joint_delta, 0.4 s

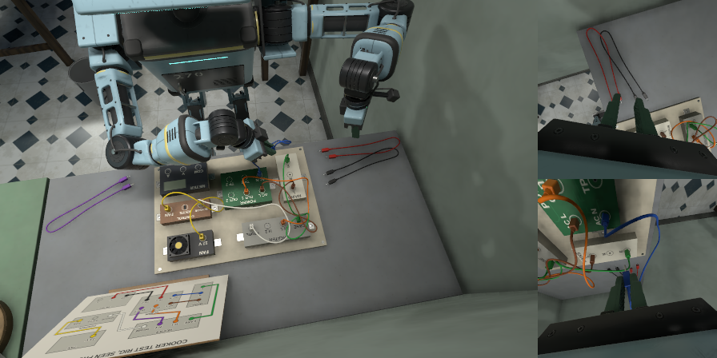R joints 96 1 -65 97 -104 80 171, 408 172 170, -8 59 -80, -99 -12 1, 11. L joints 147 80 -104 124 87 -103 -78, 410 432 216, 13 24 -96, 87 -49 -1, 25. Torso joints 393. Base. Camera 838 93 932, -40 7 -91, 16 99 0

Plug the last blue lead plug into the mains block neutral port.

R427449497394403383468489 L501500501500501498500500 T499 B500500500
